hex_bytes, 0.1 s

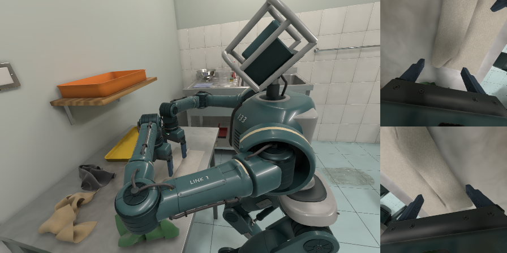R -118 450 701, -1 100 0, -79 0 61, 104. L -168 438 553, -4 100 1, 96 4 -27, 90. Base. Camera 1330, -4 42 91, 99 10 0

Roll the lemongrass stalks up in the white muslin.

7F08167FF7FF80274E0F28268088077F87FF8002F4800800800
